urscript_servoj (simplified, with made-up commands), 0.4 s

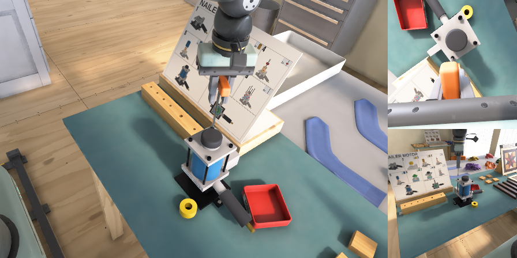R joints -16 27 -25 93 12 63 108, 571 -20 1094, 0 0 -100, -87 50 0, 19. Torso joints 574. Camera 200 -342 1474, 49 51 -71, 78 -62 9
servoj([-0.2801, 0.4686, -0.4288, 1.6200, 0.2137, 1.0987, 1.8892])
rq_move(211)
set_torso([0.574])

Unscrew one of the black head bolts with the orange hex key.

servoj([-0.2783, 0.4756, -0.4267, 1.6250, 0.2174, 1.0874, 1.8860])
rq_move(255)
